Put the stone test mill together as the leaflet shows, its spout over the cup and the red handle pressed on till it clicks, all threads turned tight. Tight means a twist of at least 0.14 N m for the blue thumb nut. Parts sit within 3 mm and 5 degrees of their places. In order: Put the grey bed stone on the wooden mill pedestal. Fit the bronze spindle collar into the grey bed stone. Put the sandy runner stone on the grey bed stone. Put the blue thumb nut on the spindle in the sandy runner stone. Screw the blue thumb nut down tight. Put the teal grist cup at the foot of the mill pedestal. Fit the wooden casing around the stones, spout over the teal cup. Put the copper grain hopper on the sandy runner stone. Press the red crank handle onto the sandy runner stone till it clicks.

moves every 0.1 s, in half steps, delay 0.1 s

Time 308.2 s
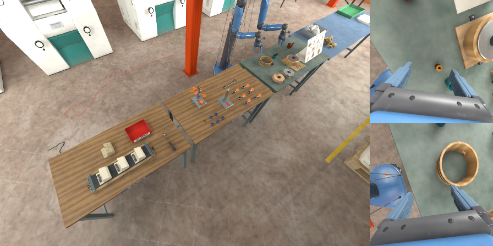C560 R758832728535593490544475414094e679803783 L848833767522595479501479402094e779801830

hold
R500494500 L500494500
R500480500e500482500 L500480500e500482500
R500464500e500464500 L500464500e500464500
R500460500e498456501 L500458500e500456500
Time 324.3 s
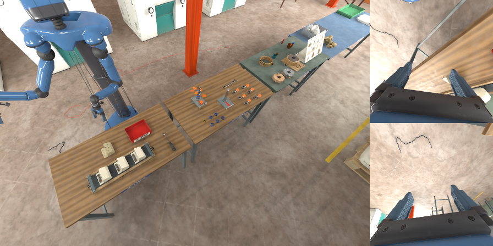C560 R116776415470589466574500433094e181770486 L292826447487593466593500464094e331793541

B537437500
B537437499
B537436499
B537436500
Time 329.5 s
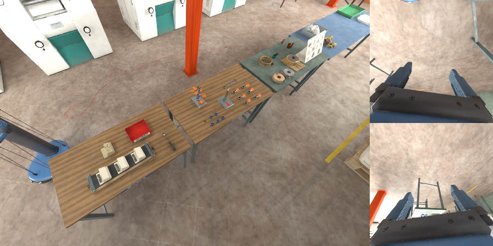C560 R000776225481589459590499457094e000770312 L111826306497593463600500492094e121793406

B534447544
B534446545
B535445547
B537443549
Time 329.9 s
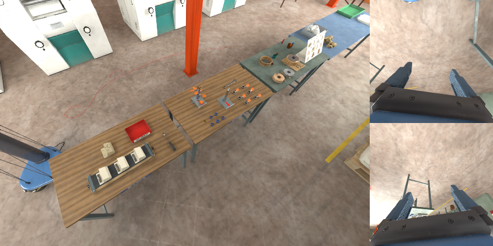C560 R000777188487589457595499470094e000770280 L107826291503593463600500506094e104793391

B538441549
B538440550
B538440551
B539439552
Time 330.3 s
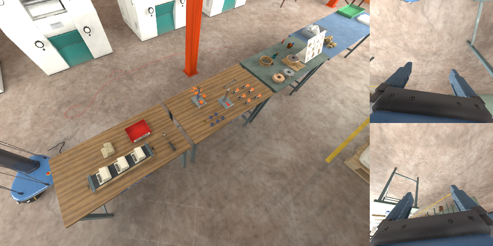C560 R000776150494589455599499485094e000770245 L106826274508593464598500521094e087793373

B540438552
B541438553
B540438553
B540437553
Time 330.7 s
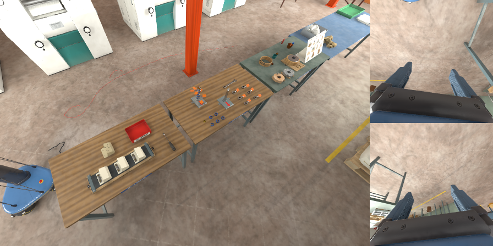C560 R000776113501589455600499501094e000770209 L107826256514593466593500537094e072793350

B540437552
B540438552
B540438552
B540439552
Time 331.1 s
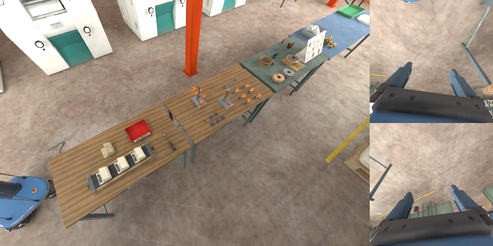C560 R032776075509589456598499519094e015770166 L112826236520593469585500553094e059793319

B539440551
B538441551
B537441550
B537442549
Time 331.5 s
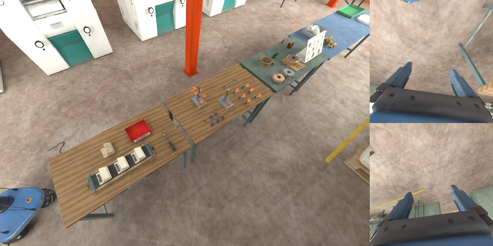C560 R062777052515589458594499533094e029770143 L118826222524593472576500564094e055793300

B536444547
B535445546
B533447544
B532449543
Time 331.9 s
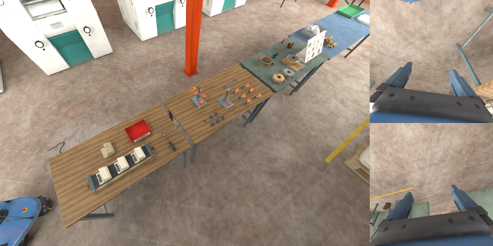C560 R095777032521589460589499546094e050770116 L126826208528593476566500575094e053793276

B531451541
B530453540
B528455538
B526457536
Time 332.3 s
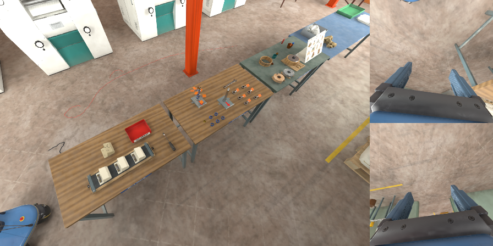C560 R127777018526589463582499557094e072770096 L135826197531593480556500583094e054793255

B525460533
B523463531
B521465529
B520467527
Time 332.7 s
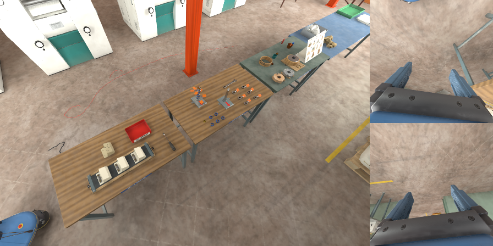C560 R153777010530589466576499565094e091770082 L144826189532593483548500588094e056793238

B518471524
B516474522
B514477519
B512480517
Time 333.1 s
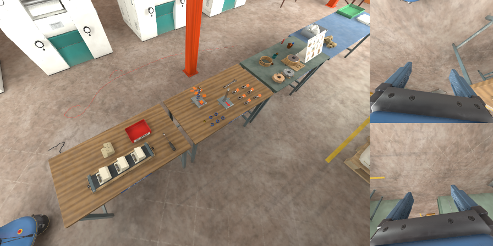C560 R173777006532589468571499570094e106770073 L150826184534593485541500591094e060793226

B510483514
B508486511
B506490508
B504494506
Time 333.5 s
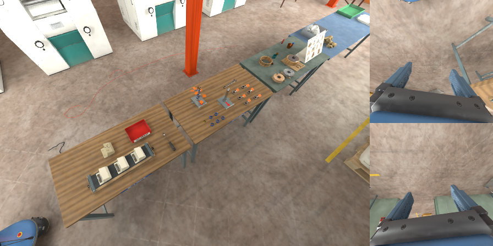C560 R184777005533589470568500573094e115770068 L154826181534593487537500593094e062793219

B502496503
B501498501
B501497502
B503494505
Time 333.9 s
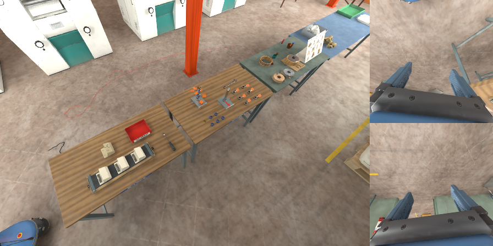C560 R186776005534589470567500574094e118770067 L154826181534593487537500593094e063793217

B506490508
B508486511
B510483514
B512480516
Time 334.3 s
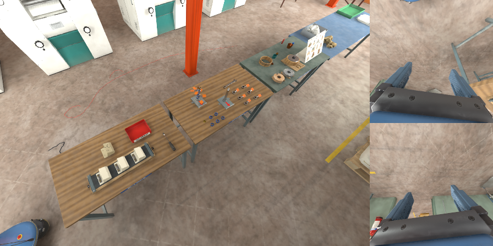C560 R193776004535589471565499576094e122770065 L156826180535593488534500594094e064793213

B514477518
B515474521
B517472524
B519469526
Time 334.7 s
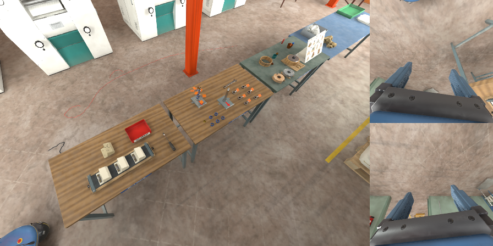C560 R209776003536589473561499580094e134770059 L162826176535593490528500596094e067793204

B521465529
B523463531
B525460533
B526458534
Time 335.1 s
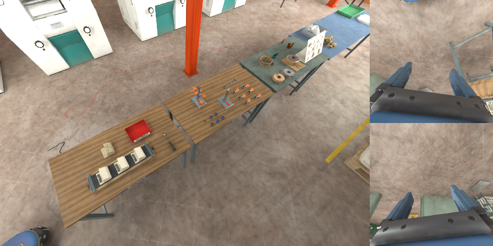C560 R234776003539589476553499585094e153770053 L171826171536593493519500598094e074793192

B527455537
B529454539
B531451541
B532449542
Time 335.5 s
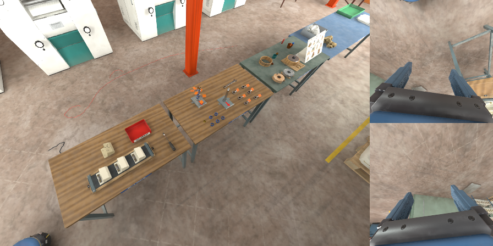C560 R269776008541589482541499591094e186770046 L185826166537593498506500600094e087793171

B533447544
B534446545
B535444547
B536443548
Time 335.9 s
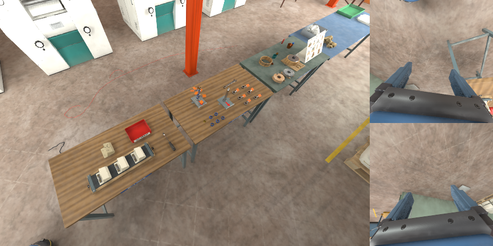C560 R301776016543589487530499595094e209770043 L199826162537593503494500600094e098793158

B537441549
B538441549
B538440551
B539439552
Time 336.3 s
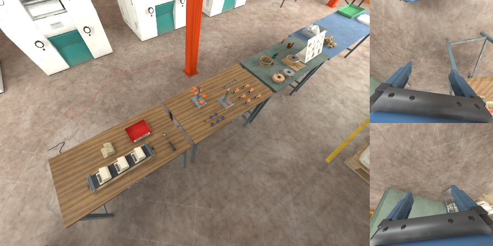C560 R339776031545589494515499599094e244770045 L215826161536593508479500598094e117793141

B539438552
B540438552
B540437552
B540437552
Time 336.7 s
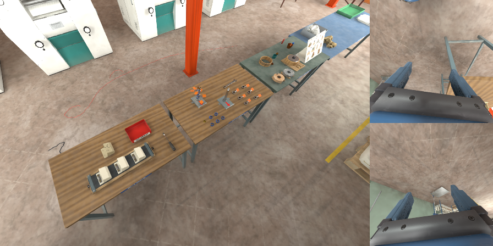C560 R377776054545589501499499600094e280770052 L233826162534593514463500593094e139793127

B540437552
B540438553
B539438553
B539439551
